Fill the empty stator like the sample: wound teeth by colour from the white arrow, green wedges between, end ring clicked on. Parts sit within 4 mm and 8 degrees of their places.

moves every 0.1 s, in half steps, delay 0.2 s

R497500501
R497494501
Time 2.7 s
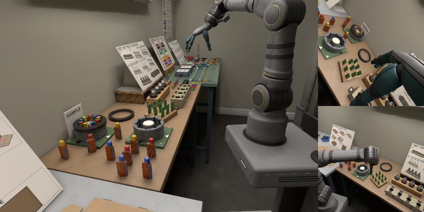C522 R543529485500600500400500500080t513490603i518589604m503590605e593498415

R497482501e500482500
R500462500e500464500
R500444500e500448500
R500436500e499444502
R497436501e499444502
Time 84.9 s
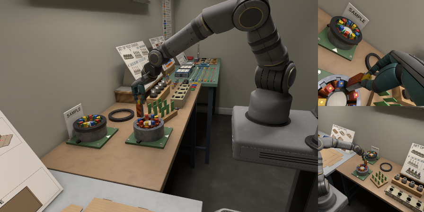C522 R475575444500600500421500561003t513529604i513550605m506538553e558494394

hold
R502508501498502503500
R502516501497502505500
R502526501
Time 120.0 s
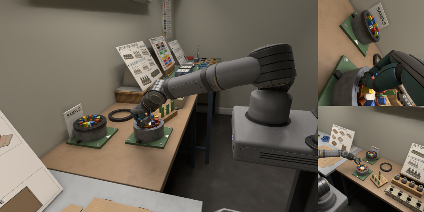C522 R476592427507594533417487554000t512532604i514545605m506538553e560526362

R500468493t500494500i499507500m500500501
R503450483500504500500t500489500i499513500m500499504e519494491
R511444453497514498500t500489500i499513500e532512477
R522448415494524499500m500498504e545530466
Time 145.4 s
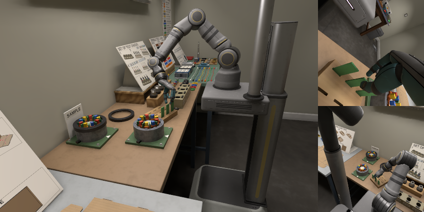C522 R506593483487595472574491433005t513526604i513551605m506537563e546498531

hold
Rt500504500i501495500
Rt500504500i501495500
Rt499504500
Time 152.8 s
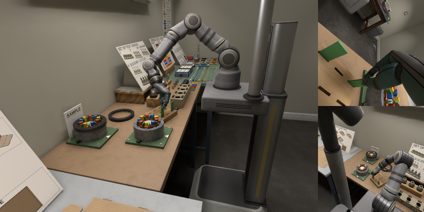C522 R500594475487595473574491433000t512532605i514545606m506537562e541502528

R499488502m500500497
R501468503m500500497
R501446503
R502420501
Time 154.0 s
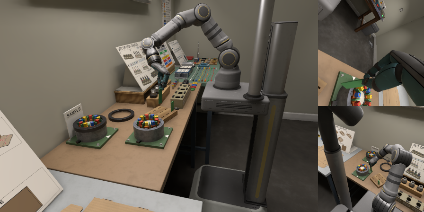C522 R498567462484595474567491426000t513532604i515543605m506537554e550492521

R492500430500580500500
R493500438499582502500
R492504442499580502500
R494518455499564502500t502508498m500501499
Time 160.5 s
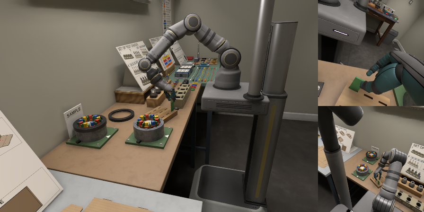C522 R510592488522596520571498430005t513527605i513553606m505537562e537504519

Rt500505500i501494500
R502500501t500506500i501494500
Rt499506499i500495499
Rt500504498i500494498
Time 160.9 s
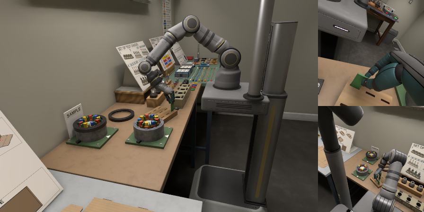C522 R510594488522596520571498430000t513531605i514547606m505537562e537505519

Rt501508496i501492496m500500497
Rt501509496
R499494502i501495498
R499486502m500500497
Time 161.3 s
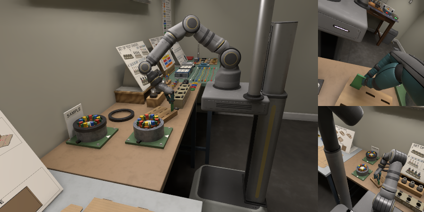C522 R510594488522596520571498430000t513532605i514543605m505537562e537505519

R499468502
R502448501
R502422501m500500497
R500402500e537460492
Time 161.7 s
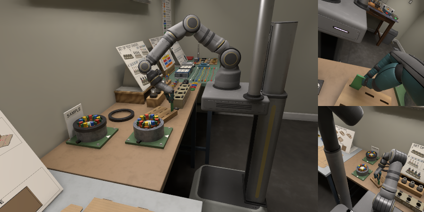C522 R510592488522596520571498430000t513531605i514542605m505537558e538504519

R492388493500508500500
R480390479501518498500t502510497m500500498
R457416454501538498500
R435450429499558497500
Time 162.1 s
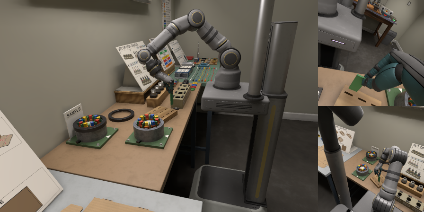C522 R509578487522596520571499429000t513531605i514542605m505537555e543498518

R420478411498572499500
R414492403498578499500
R414498403500580500500
R412502402500580500500
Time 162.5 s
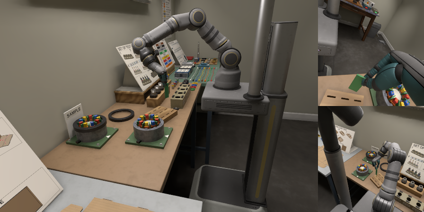C522 R499567475528595512544498410000t513531605i514542605m505537553e541499516

R412502402499582502500
R414500403499582502500
R419500406499578502500
R425504414499572502500
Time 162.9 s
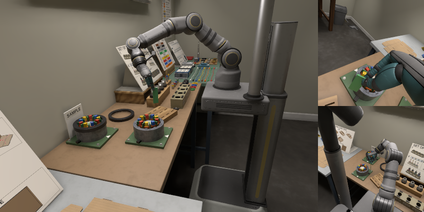C522 R486567460530595501506499400000t513531605i514542605m505537553e538503512

R442520433499554502500
R460532458499538502500
R479532481
hold
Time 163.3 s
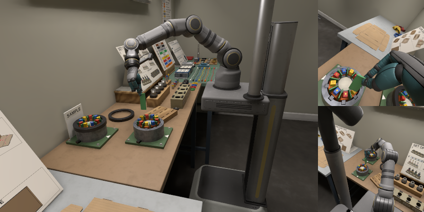C522 R474567445528595489465499406000t513531605i514542605m505537553e537505506

hold
hold
hold
R498514499500502500500
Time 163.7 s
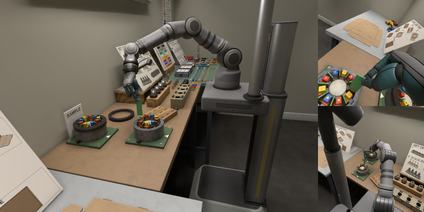C522 R471571442527595486458499409000t513531605i514542605m505537553e536507505

R498530496503504499500
R498544496
R499546497
R500546500t502511496i500497498m500501499
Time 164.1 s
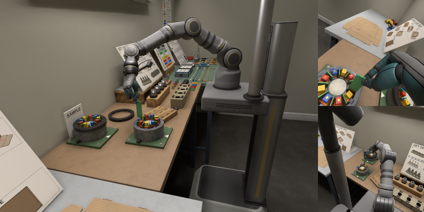C522 R471574442527595486456499410000t513531605i514542605m505537553e535508505

R501550503
R498556503
R498562503
R497554501
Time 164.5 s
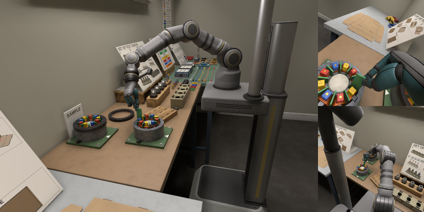C522 R470584442527595487456500410000t513532604i514542605m505538553e533512504

R499542502
R501526503
hold
hold
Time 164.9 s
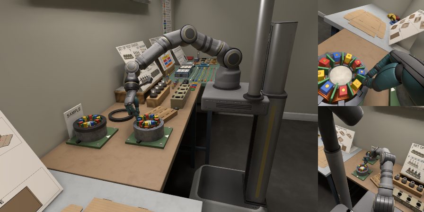C522 R470591441527595487456500410000t513532604i514542605m505538553e531515504

hold
hold
R499498502t501505499i500498500
R496498502t500499500i500501500
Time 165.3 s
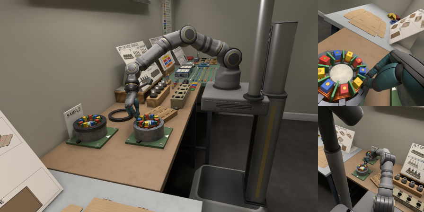C522 R470593442527595487456500410000t513532604i514543605m505538553e530516504

R494498503
R491496504t500498500i500501500
R490492506t500498500i500502501
R490486506t500497500i499503501
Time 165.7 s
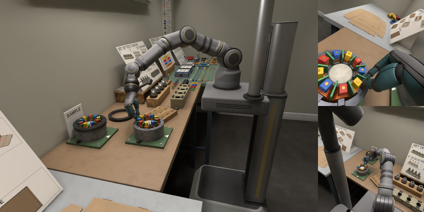C522 R469593442527595487456500410000t513530605i514544605m505538553e530517504

R494478503t500492500i499510500m500499504
R496466502t500488500i499513499m500498506
R501450503t500486500i499515499m500499504
R501440503t500492500m500498504
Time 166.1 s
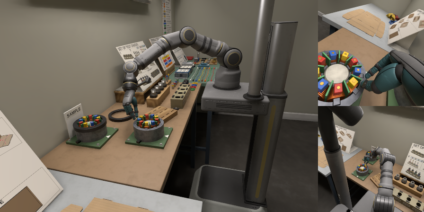C522 R468590442527595487456500410009t513523605i513552606m505537556e530517504

R501442503t500497500m500499503
R501452503i500502500m500501504
R501470503
Rm500501502
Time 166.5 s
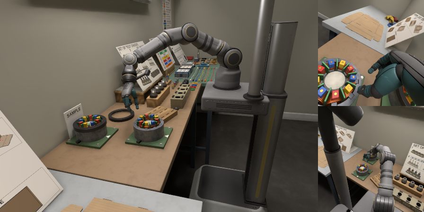C522 R468581442526596487456500410021t513515605i512562606m505535560e532513504

hold
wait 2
Rt500495500i500508499m500501504
Rt500480500i501524497m499508519
Rt498465493i503536491m498538534
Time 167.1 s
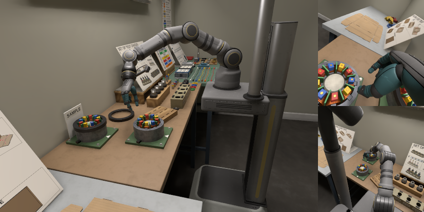C522 R468579442527595487456500410022t513515605i512563606m505536562e533512504

Rt498462487i505536487m499566526
Rt500471484i503525486m499566508
Ri503513491
hold
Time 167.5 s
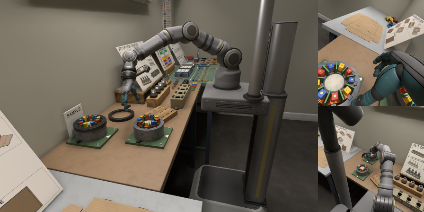C522 R468579442527595487456500410080t511479598i516601596m504582599e533512504

Ri501502499
R501498503500502500500t501502502i500498502m500498502
R498498515500512504500t500508507i500492507m500491507
R495498532499526509500t500511509i500488509m500489509
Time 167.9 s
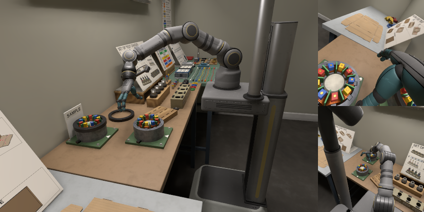C522 R468579442527595487456500410080t512469589i518610590m503610591e533512504

R494500554501544514500t500510507i500488508m500489508e541436524
R492502572501558517500i500487508m500488508
R491502583505570519500t500504502i500489506m500488506
R488502591508574518500t500504502i500489505m500488504
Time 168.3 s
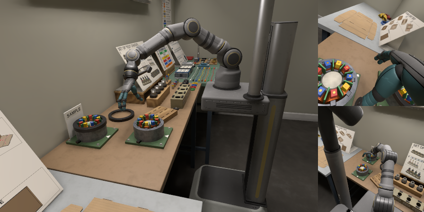C522 R467579446521596484445498416080t513478597i518599598m503600599e536507507

R485502596512576519500t500505503i500489503m500488502
R483504604514576520500t500507504i500492502m500489501
R479506618515576518500t500507503i500491500m500488500
R477508630514572515500t500509503i500488500m500489500
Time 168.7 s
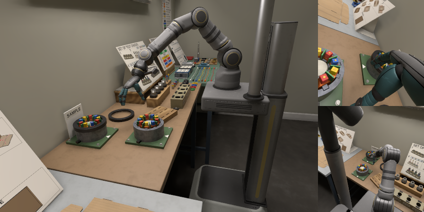C522 R464580462501599483414493449080t513485601i518584605m503583605e548494509

R475518636513566513500t500511502i500489500m500488500
R476530627514556511500t500512501i500488500m500493500
R481554595510538506500t500513500i500495500m500495500
R489574558508522502500t500510500i500495500m500496500
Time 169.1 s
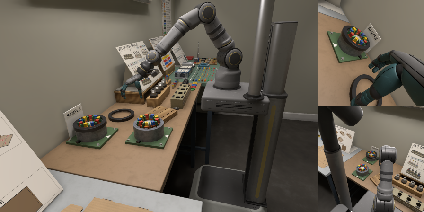C522 R461581481489599492402488483065t513494604i518572605m504571606e552491505

R493584528503510502500t500510500i500498500
R498586511t500501500i500497500
R499578502t500505499i500495499m500497499
R500566500t500503500i500500499m500500499
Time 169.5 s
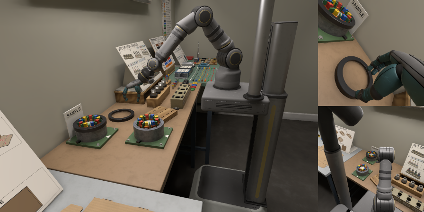C522 R458592493485599499401485500045t513508605i518565605m504565606e547495504

R500542500t500505500i500501500m500501500
Rt500503500i500500501m500501500
Ri500501501
hold
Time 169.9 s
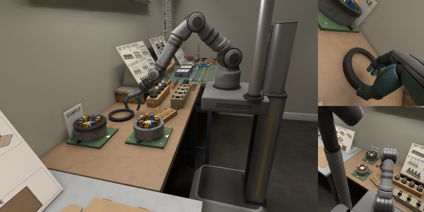C522 R458604494485599500401485500039t513513605i518564605m504564605e540501507

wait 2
R501500503e503500483
Re506502466
Re509502454
Re508504451
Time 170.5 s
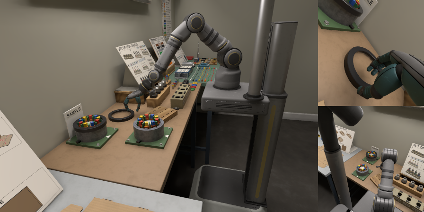C522 R458604494485599499401485500037t513514604i518564606m504564605e540502507

Re510504452
Re509506454
Re510508455
Re509510457
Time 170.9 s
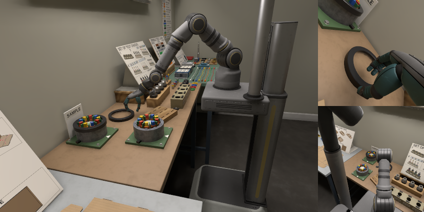C522 R458604494485599499401485500037t513514604i518564606m504564605e541502499

R500500500t500503500i500496500m500498500e509512457
R500508500t500505500i500494500m500496500e504516465
R499518502501500498500i500494499m500496500
R501528503t500504500i500494499m500496500
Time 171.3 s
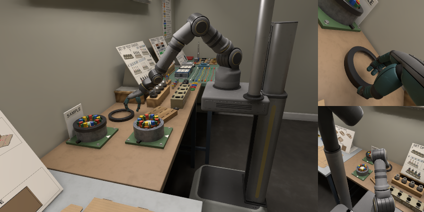C522 R458604494485599499401485500035t513515604i518562606m504563605e543504490

R500530504t500504500i500494500m500496500
R501528503t500504500i500496500m500496500
R499520502t500504500i500496500m500496500
Rt500504500i500499500m500496500
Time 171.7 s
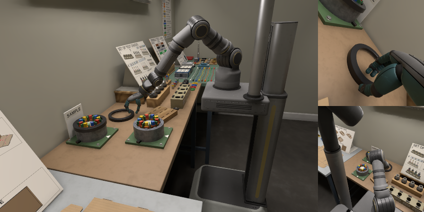C522 R458608494486599500401486500025t513520604i518556605m504559605e542507489

Rt500504500i500501500m500496500
R502500501t500504500i500501500m500496500
Rt500505500m500496500
Rt500505500m499500500
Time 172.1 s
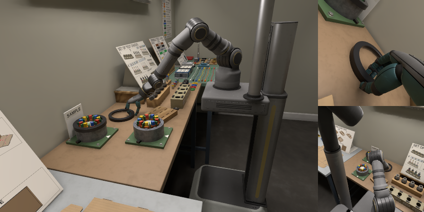C522 R458611494486599500401486500017t513524605i518554605m504554605e541509488

Rt500502499i500498499m500499499
Rt500507498i500495499m500497499
Rt501511496i500492498m501495498
R501496503t501512496m500495498
R501488503t501513496i499493498m500494498
R499468502
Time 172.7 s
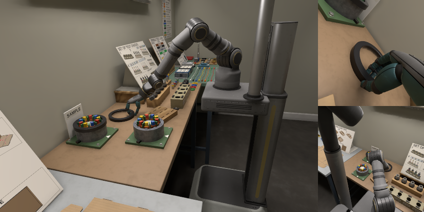C522 R458611494486599500401486500013t513527604i518553605m503553605e541509488

R499448502
R499426502i500492498
R501412503
R501402503
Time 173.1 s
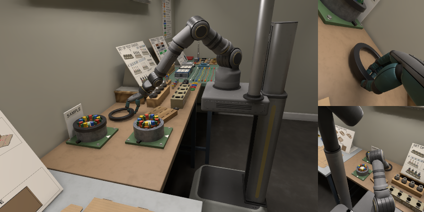C522 R458607494486599500401486500012t513528604i517553605m503552605e542506489

R503402495
R515408471500498496500
R528418440501494491500
R551442405500492488500
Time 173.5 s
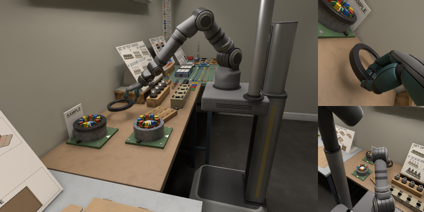C522 R458592494486599500401486500012t513528604i518553605m503552605e548497495

R570468381500492488500
R589488369501494491500
R598496370
R606498372
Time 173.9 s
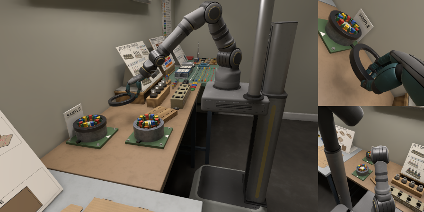C522 R465581480491600500400491496012t513528604i518553605m503552606e557490495

R606498375
R604498378499500502500
R598496386e574506458
R581496406e557506471
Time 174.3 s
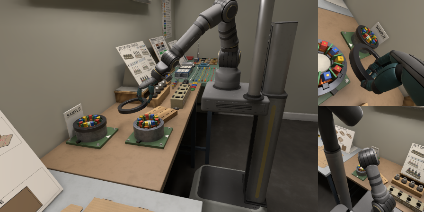C522 R482581458493600500400493495012t513528604i518553605m503552606e571490483

R561498429e539506481
R535498460e522506487
R516500481500500500500e510504494
Re504500498
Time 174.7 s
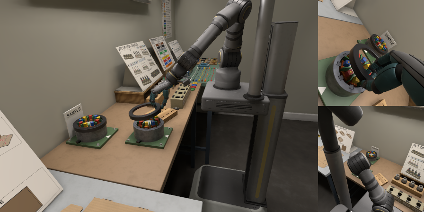C522 R496581441493600500400493495012t513528604i518553605m503552606e581491477

hold
hold
hold
hold
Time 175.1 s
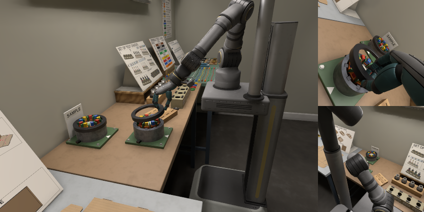C522 R498581439493600500400493496012t513528604i518553605m503552606e583491477

Rt500511496
R498498503
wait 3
R499498502
Re491496507
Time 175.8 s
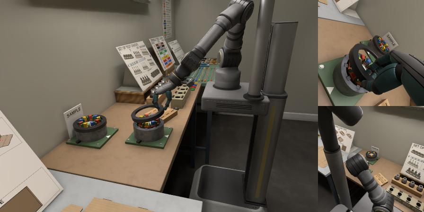C522 R498581439493600500400493495012t513528604i518553605m503553606e582491477

Re485494514
Re479490520
R496504502497502501500
R493518500495502501500e485506494
R492532498494502503500e492516479
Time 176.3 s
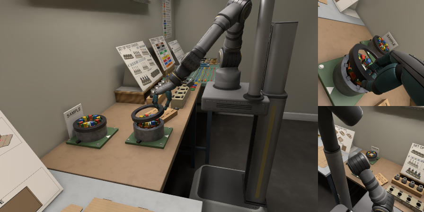C522 R498581439493600500400493495012t513528604i518553605m503552606e580490478

R494540499e496520472
R499536502e500520472
R502528504
R505520503499500502500t501511497m501493497
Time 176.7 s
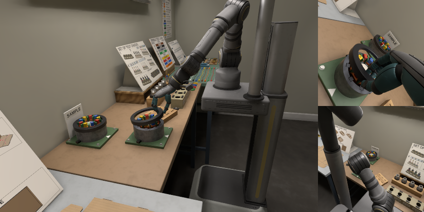C522 R497585438492600497400492497012t513528604i518552605m503552606e579492476

R505514503499500506500
R506510501499500509500
hold
hold
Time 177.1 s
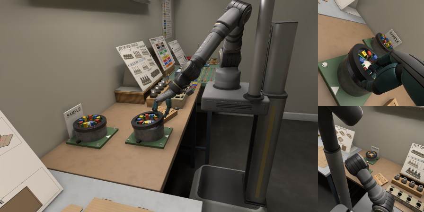C522 R497589438490599497401490497012t513527604i518552605m504552605e580494473

hold
hold
R501504503501500498500t500506498i500495498m500496498
R501502503t500501500i500499500m500499500e490494508
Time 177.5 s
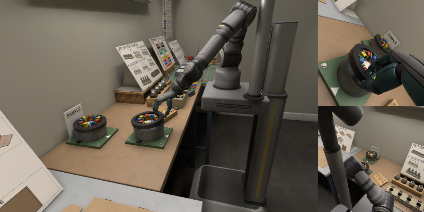C522 R498589438487599496401487497012t513528604i518553605m504552606e583496470

R502494501t500499500i500501500m500501500e490490513
R503488502t500498500i500502500m500502500
R496478502t500498500i500502500
R489470503501500498500t500497500i500502500m500502500
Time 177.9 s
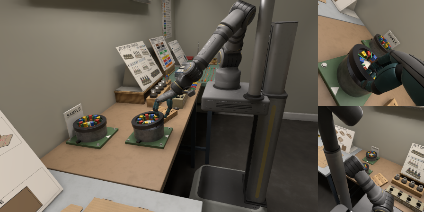C522 R498589438487599497401487497014t513527604i518554606m504554606e582495471

R478474501502500497500t500492500i500507499m500507499
R472482500506498494500t500487500i500513499m500514498
R467490501506498494500t500483500i500516499m500517499
R467494501507498492500t500481500i500517500m500517500
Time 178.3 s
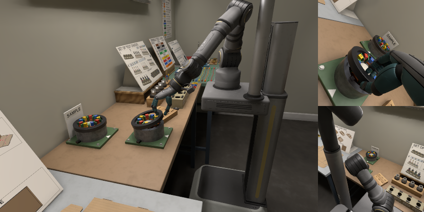C522 R496586438488599497401488497022t513523604i518558606m504558606e580493475

R467498501506498494500t500481500i500516500m500516500
R467500501507498492500t500481499i500514500m500516500
R467500501508498495500t500482496i500516496m500517497
R466500503509498493500t500483493i500516492m500517493
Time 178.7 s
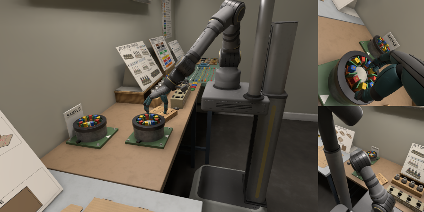C522 R491585438492600502400493496069t513499605i518581605m504581605e572493477

R467500501506498494500t499488494m500512494
R467502501506498494500i500507495
R474510501505500496500t500497498
R483516501504500498500
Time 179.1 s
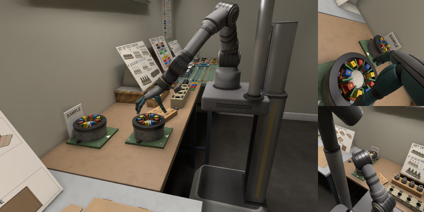C522 R486585438496600506400496494080t513481599i518597600m504598600e567495477

R490522501
R496522502
R499518502
hold
